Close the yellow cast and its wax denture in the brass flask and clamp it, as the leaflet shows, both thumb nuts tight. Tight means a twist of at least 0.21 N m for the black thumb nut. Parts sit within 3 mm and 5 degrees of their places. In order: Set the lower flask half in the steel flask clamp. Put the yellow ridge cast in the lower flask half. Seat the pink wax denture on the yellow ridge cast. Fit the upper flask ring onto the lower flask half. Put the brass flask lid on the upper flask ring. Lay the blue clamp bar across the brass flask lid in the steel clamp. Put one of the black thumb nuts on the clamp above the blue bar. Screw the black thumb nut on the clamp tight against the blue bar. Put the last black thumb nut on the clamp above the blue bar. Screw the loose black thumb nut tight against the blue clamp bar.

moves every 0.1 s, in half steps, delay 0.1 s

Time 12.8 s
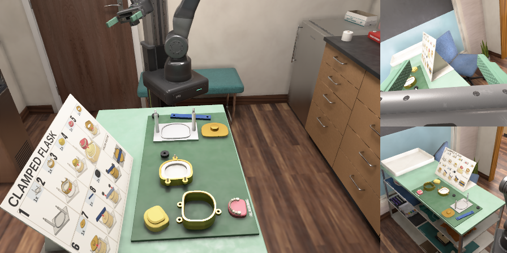C534 R429574545468507405409525532110e525516601

hold
R502500499
R503502498501498502500
R505504496503496500500
R508506494506494501500
R513510490508492504500
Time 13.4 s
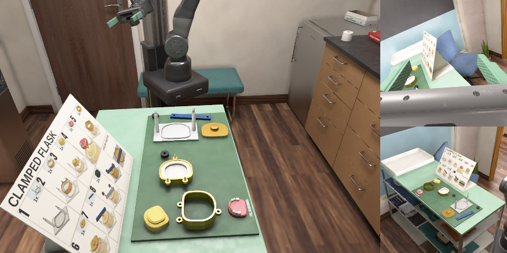C534 R430575544471509405408524530110e525516601

R517514489509490505500
R519518488511488504500
R522520486512486506500
R526522485513484507500
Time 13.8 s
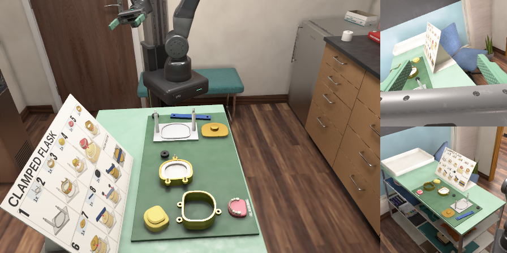C534 R434579542479516403405518524110e523515605

R530524487516480508500
R533526487519478511500
R535528486520476512500
R536530487521474514500
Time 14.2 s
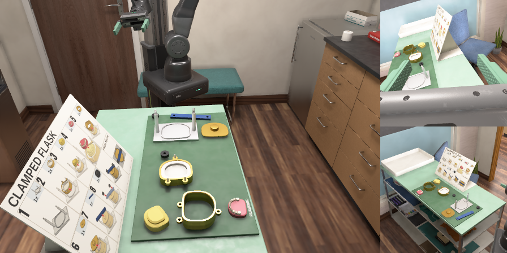C534 R440584539491525404401509512110e522515610

R537532489519472515500
R538532490521468517500
R541534494523466520500
R540534496522464521500
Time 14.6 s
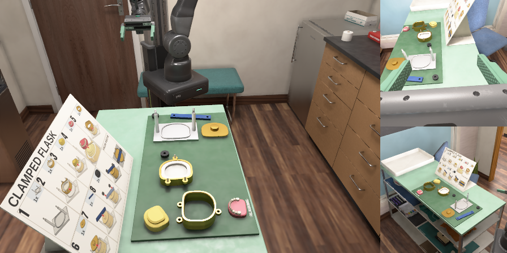C534 R448591537508540409401496489110e517514616

R539532498521462524500
R537532499521460527500
R536532500519458528500
R534530501518456529500
